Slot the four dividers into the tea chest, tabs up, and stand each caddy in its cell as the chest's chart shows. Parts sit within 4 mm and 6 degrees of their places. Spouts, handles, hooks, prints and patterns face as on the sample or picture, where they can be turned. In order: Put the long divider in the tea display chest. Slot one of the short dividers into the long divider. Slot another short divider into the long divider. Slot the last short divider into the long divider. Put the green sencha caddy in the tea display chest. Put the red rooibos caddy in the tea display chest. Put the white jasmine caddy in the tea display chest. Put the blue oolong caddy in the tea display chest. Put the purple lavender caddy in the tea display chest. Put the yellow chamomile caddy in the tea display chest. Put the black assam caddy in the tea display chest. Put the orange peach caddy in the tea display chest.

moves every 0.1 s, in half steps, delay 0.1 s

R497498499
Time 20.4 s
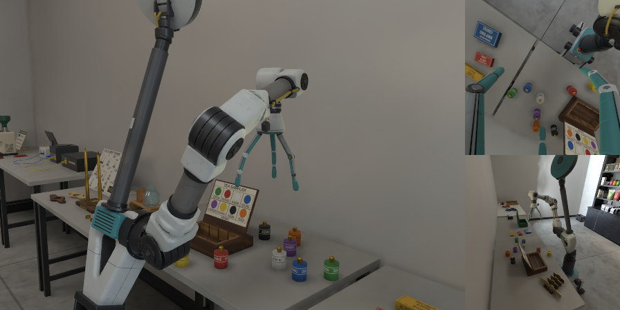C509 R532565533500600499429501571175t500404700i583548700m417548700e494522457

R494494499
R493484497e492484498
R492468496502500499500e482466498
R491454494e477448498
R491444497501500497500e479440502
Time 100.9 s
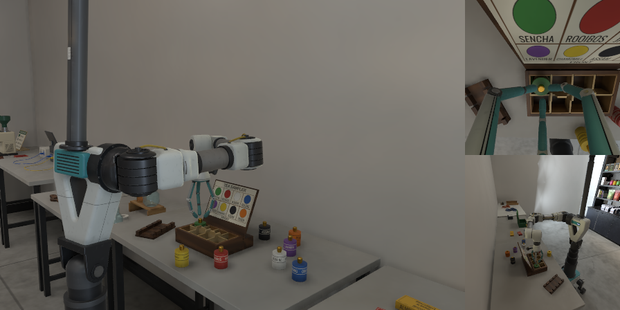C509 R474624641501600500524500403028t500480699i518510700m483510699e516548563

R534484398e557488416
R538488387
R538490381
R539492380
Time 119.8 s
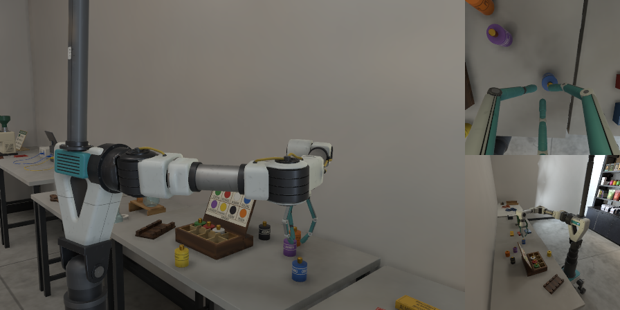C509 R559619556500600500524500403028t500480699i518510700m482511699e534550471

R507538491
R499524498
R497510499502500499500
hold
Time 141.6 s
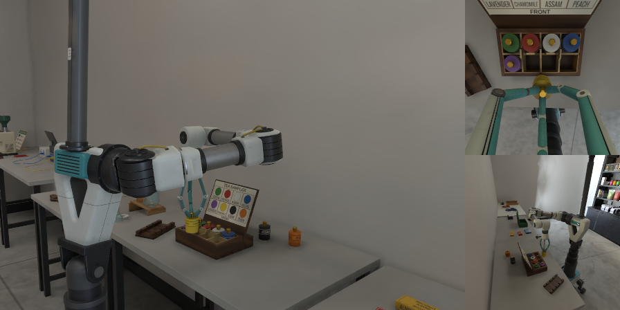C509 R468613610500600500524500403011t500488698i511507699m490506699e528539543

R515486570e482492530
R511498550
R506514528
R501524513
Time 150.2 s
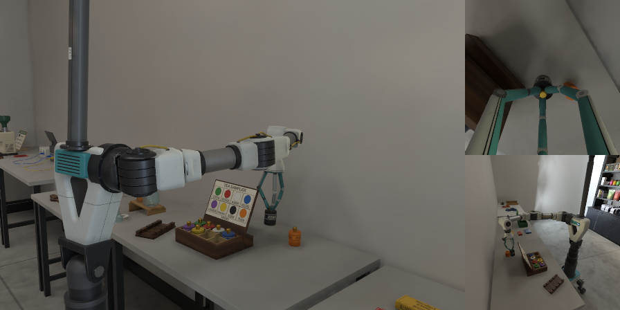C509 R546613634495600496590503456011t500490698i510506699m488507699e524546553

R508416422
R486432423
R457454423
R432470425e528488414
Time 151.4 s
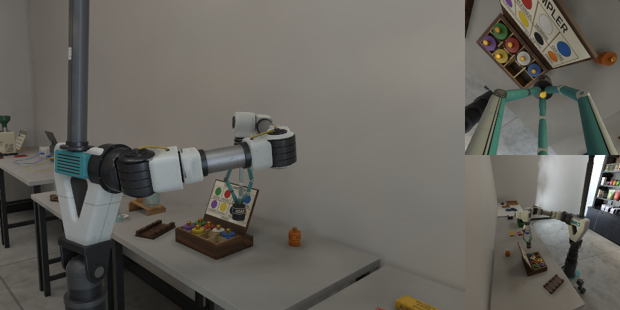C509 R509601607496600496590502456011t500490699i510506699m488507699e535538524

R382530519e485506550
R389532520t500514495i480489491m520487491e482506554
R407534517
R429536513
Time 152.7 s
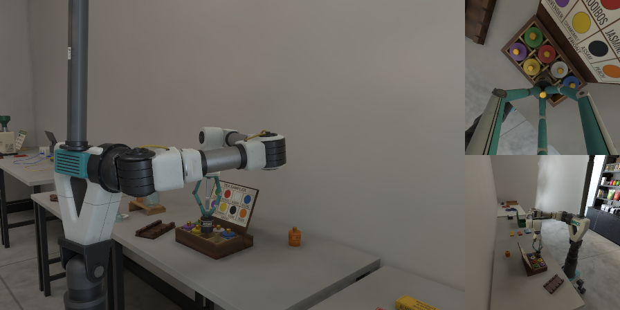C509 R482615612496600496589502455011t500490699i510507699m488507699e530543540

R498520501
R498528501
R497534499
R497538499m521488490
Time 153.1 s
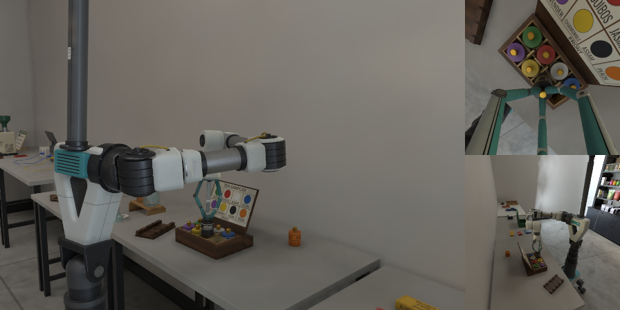C509 R482619613496600496589502455011t500490699i510507699m488507699e530545540

R497540499
R498538501
R496534500
R496528500
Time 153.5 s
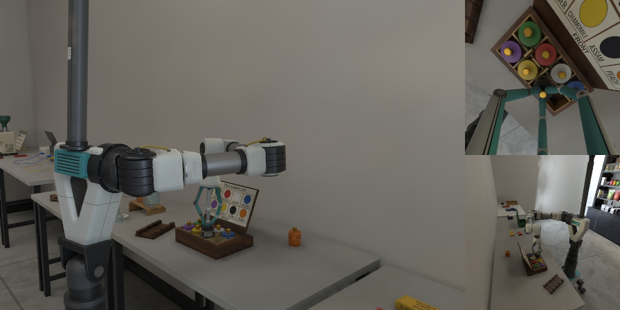C509 R482626613496600496589502455011t500490699i510506699m488507699e531548540

R497520499t500510497i485492494m516491493
R497512499t500503499i495497498m505497498
Rt500499500i501500500m499500500
Rt500499500i501501500m499501500
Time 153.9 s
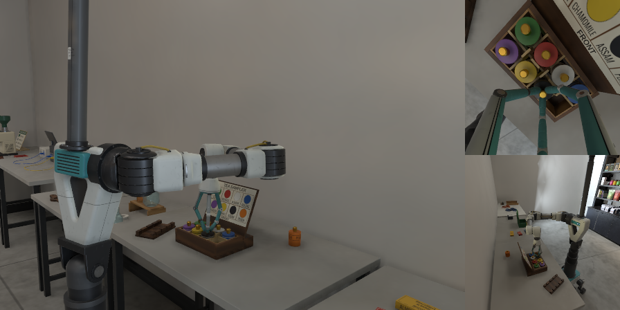C509 R482631613496600496589502455012t500489699i510506699m488507699e531551540

Rt500499500i502501500m499501500
Rt500498500i502501500m499501500
Rt500494500i505503500m496503500
Rt500493500m495503500
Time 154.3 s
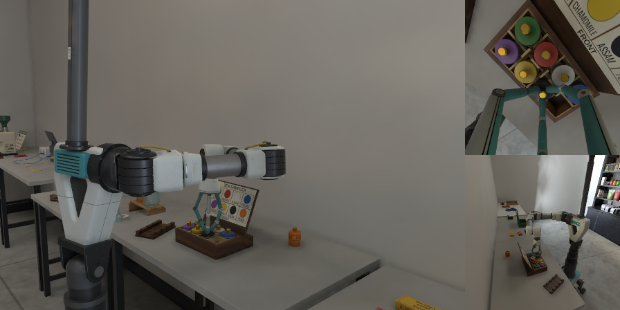C509 R482631613496600496589502455017t500486699i513508699m486508699e530551540

Ri504502500m497501500
hold
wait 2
R497480499
R499462498
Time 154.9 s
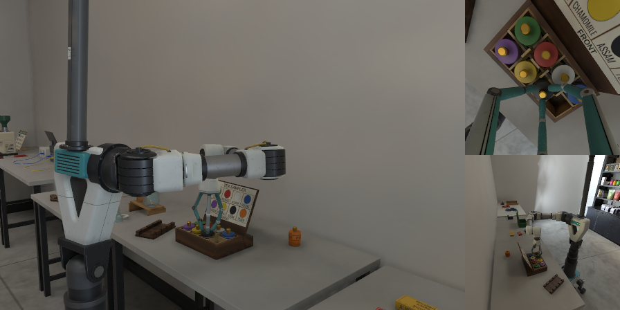C509 R482631613496600496589502455028t500480699i517510699m482510699e531551540

R511448495
R526448489
R555454480e517474453
R579462470502500499500e522480436
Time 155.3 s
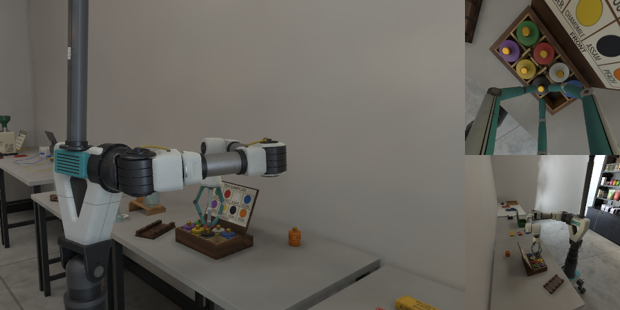C509 R484624612496600496589502455028t500480699i518510699m482510699e531547538

R599468466
R608472464501500497500
R616478471501500497500
R619482478
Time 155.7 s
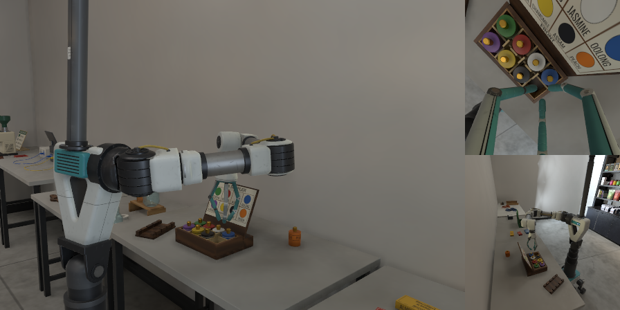C509 R501618606496600497589502455028t500480699i518510699m482510699e535545526

R621486487501500497500
R622490495501500497500
R622494504
R623496512503500497500
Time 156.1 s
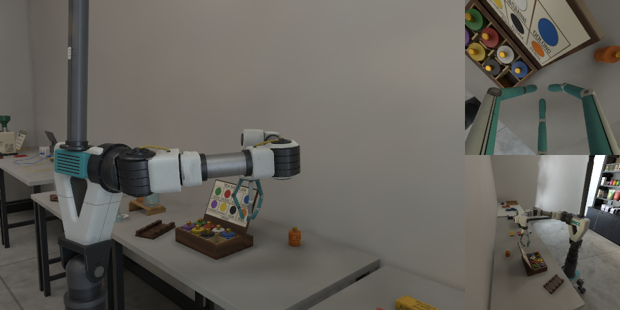C509 R523615604497600498590502455028t500480699i518510699m482510699e537545517

R620498524
R614500537502500495500
R605504555e485498565
R594510570502500495500
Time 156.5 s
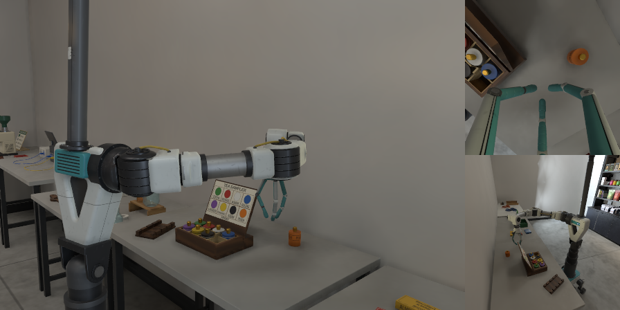C509 R546616607498600499589502455028t500480699i518510699m482510699e537546520

R583512580
R569516579
R550526565503500497500
R533534547
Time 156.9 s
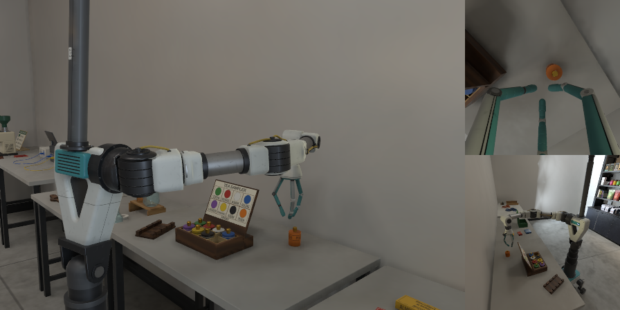C509 R562618621499600499589501455028t500480699i518510699m482510699e532546537

R517538523
R506536508
R498524501
hold
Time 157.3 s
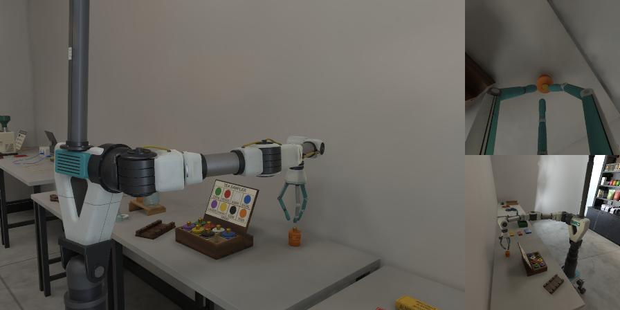C509 R567625627499600500589501455028t500480699i518510699m482510699e528550546

hold
hold
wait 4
R497496497
hold
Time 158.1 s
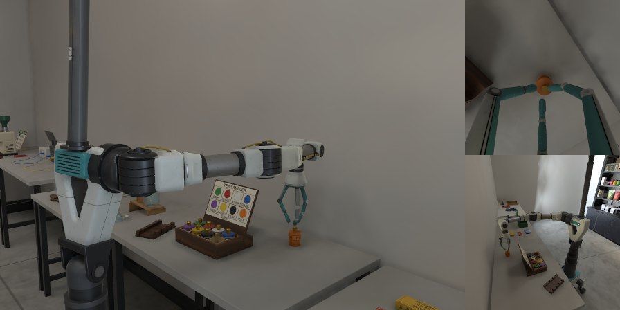C509 R567627627500600500590500455028t500480699i518510699m482510699e528551546

hold
hold
R502506499
R505516498
R505526498
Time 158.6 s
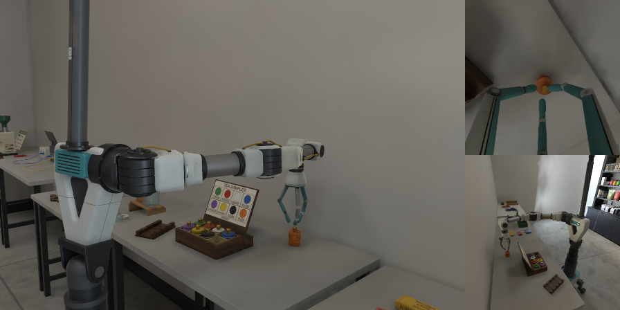C509 R568627627500600500590500455028t500480699i518510699m482510699e528551546

R502528499t500502500i498499500m502500500
R497524499t500504500i496498500m504498500
R496518500
R495510498t500504500i496498500m503498500
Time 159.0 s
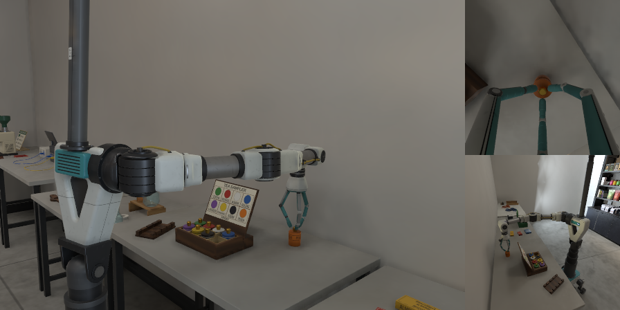C509 R569632627500600500590500455024t500482699i516509699m483510699e527554547

R497502497t500504500i496498500m503498500
Rt500504500i497498500m503498500
Rt500504500i496497500m503498500
Rt500499500i501500500m504498500
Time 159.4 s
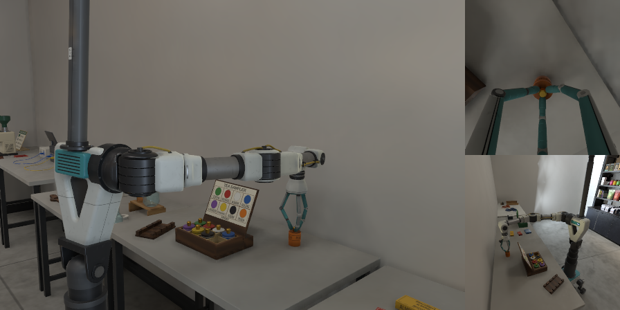C509 R569634626500600500590500455015t500486699i512507699m487507699e527554547

R497494499t500504499i495497498m505497498
R495478498t500510496i487492494m512493495
R491462495t500512496i484491494m513493495
R479450481m512493495
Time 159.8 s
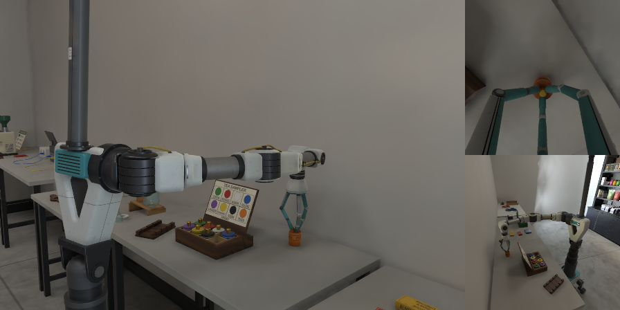C509 R569633626500600500590500455013t500487699i511506699m489506699e527554546

R462450464i486492495m513492495
R442452447t500512496i484491494m515491494
R425452433t500513495i482490492m517490492
R413456425t500515494i480489491m519489491
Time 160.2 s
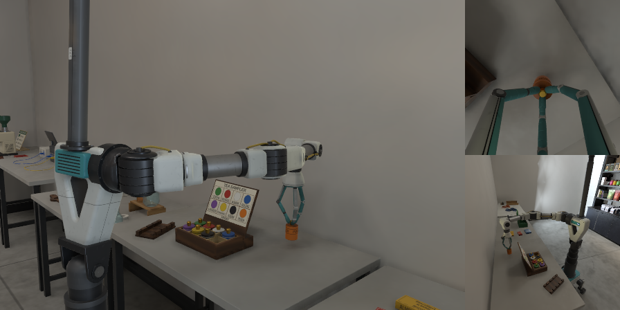C509 R563625621500600501590500455012t500488699i511506699m489506699e532549537

R406458425
R398462436
R392464447t500514495i481488491e510484448
R384468459e505486467
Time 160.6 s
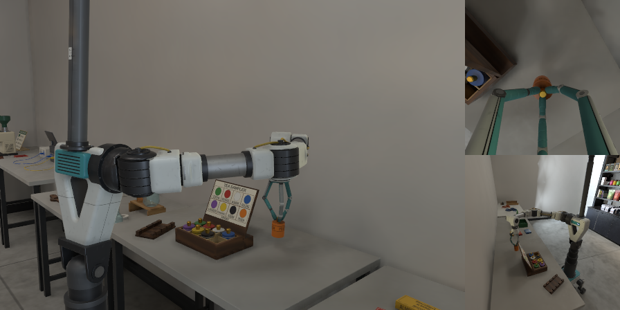C509 R548618609501600501590500455011t500489698i510507699m489506699e537546519

R380470470e502484480
R377470477
R377472484498500501500
R375476489
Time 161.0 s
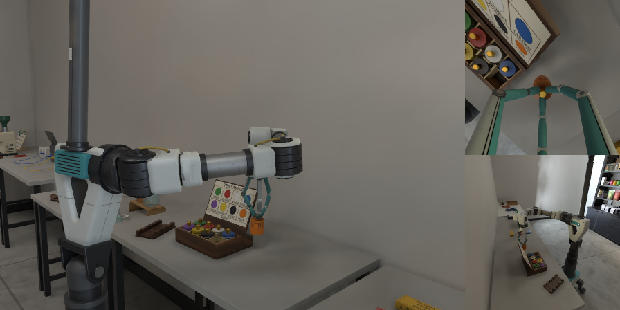C509 R527612603501600501589500455011t500489698i510506699m489506699e538543514

R376480495
R382486499
R392492502
R413504501
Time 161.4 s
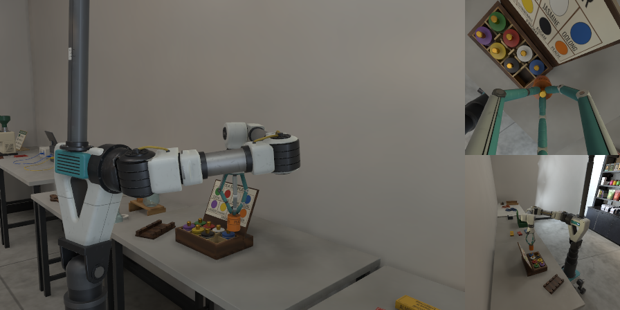C509 R505609601501600501590499455011t500489698i510506699m489506699e537541519

R435516502
R463526501
R482530499
R493522499
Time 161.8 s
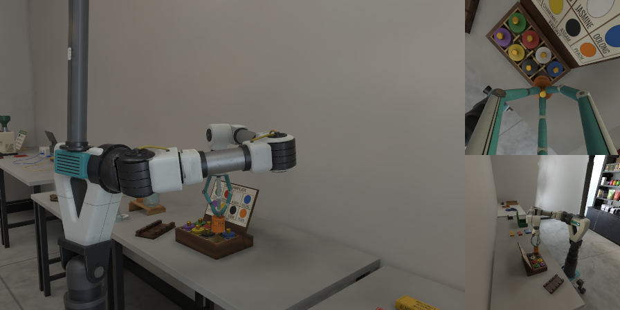C509 R492611602501600500590499455011t500489698i510506699m489506699e535541525

R497510499
hold
hold
hold
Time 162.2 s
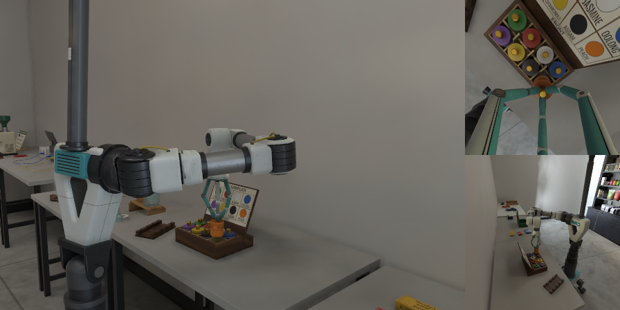C509 R492615602500600500590500455011t500489698i510506699m489506699e535543525

hold
R498502501e499494498
R499508503e501502497
R499514503e500506500
R498522501e501510497
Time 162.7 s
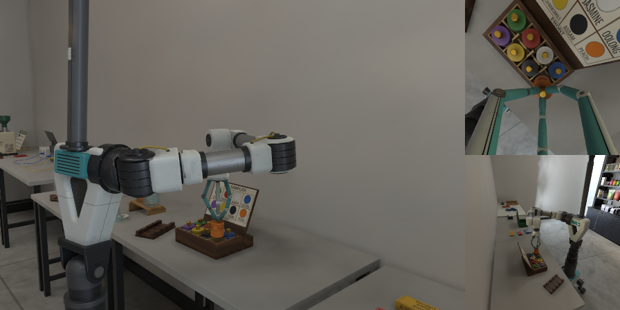C509 R492616602500600500590500455011t500489698i510506699m489506699e535542525

R497528499e501514497
R496534500
R496540500
R498540501
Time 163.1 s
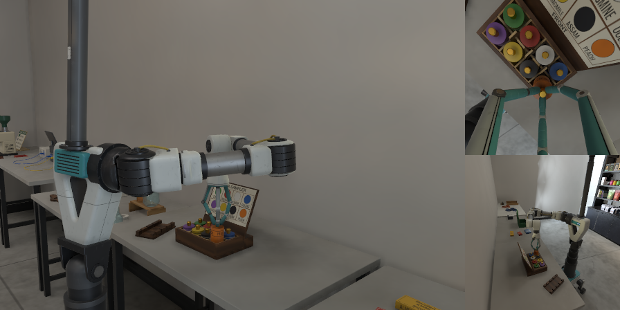C509 R492622602500600500590500455011t500489698i510506699m489506699e535545525

R497538499
R497534499
R497526499
R497520499t500510497i485491494m515491494
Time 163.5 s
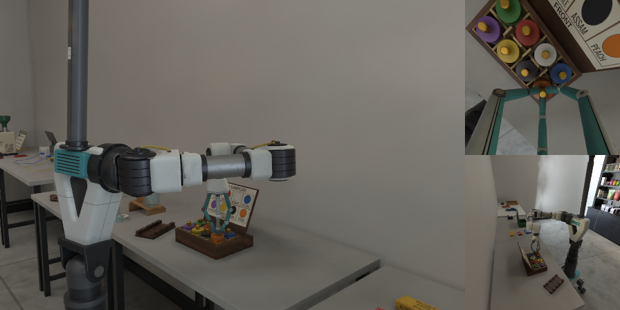C509 R492629602500600500590500455011t500489698i510506699m489506699e536548526

R497510499t500503499i495497498m505497498
R497504499t500499500i501500500m499500500
Rt500499500i501501500m499501500
Rt500499500i502501500m499501500
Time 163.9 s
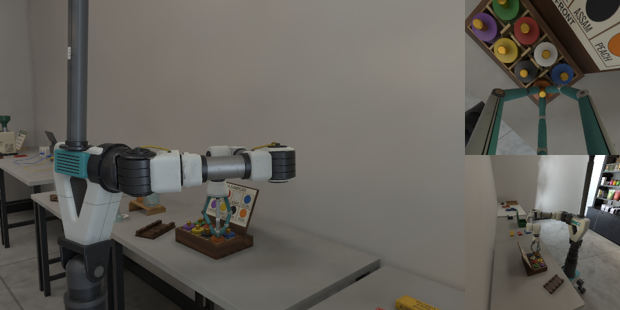C509 R492631602500600500590500455014t500487699i512507699m488507699e536549526

Rt500498500i502501500m498501500
Rt500495500i505503500m496503500
Rt500494500
Rt500496500m497502500
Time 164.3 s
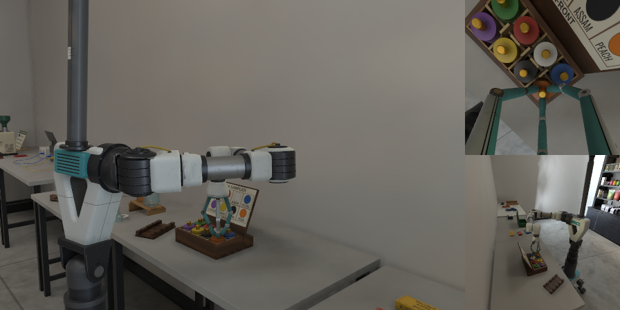C509 R492631602500600500590500455022t500483699i515509699m485509699e536550526

hold
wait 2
R496480500
R496460500t500496500i504502500m496502500
R486440504t500490500i509505500m492505500
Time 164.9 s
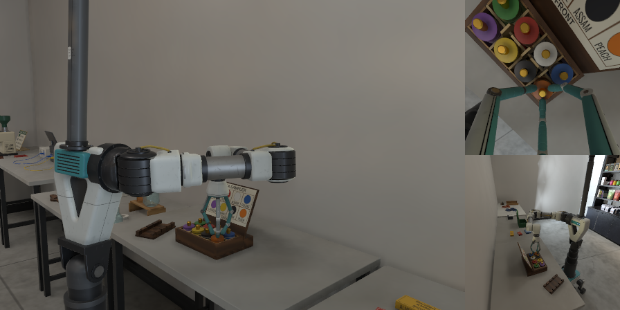C509 R492630602500600500590500455027t500480699i517510699m483510699e536549526

R476428504t500485500i513507500m487507500
R458416508t500483500i515508500m485508500e492462521
R448410510i511506500m489506500e487454530
R445418509498500501500
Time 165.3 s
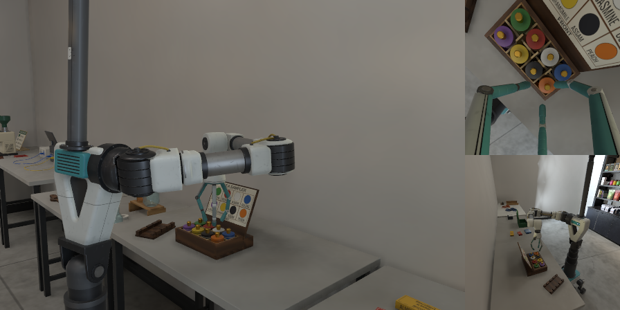C509 R487616603500600501589500455062t500462699i532518699m468518699e535544528

R451432508
R461454506
R472474506
R484488503
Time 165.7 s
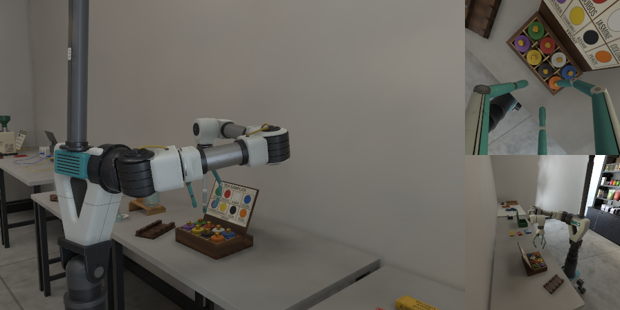C509 R480605605500600500590500455069t500459699i536520699m464520699e532537534

hold
hold
R497498499
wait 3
R497500499
hold
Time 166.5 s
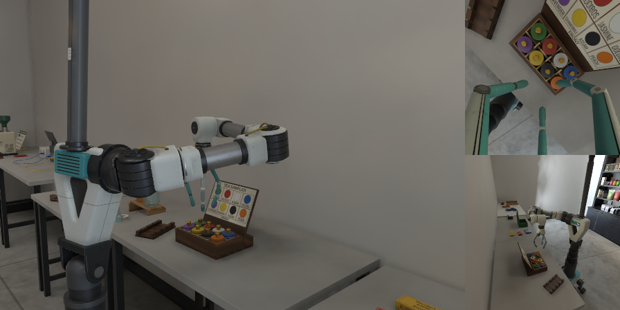C509 R478605605500600500590500455069t500459699i536520699m464520699e531537535

R498500501
hold
hold
hold
hold
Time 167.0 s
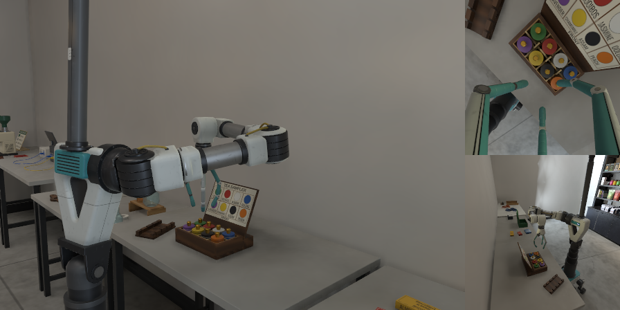C509 R479605605500600500590500455069t500459699i536520699m464520699e531537535

hold
hold
hold
hold
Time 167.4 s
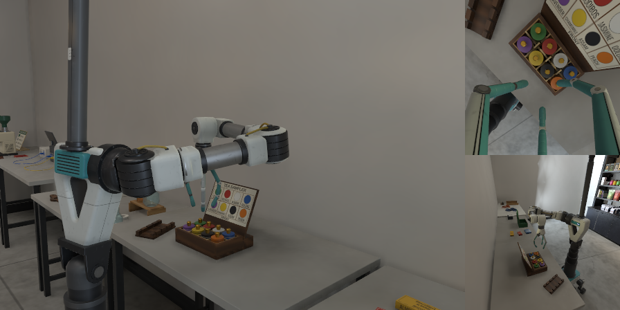C509 R479605605500600500590500455069t500459699i536520699m464520699e532537535

hold
hold
hold
hold
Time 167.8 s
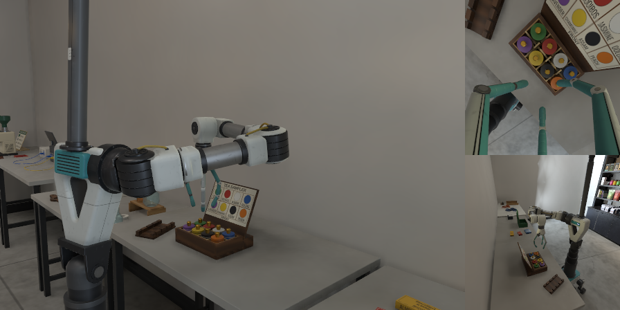C509 R479605605500600500590500455069t500459699i536520699m464520699e532537535

done
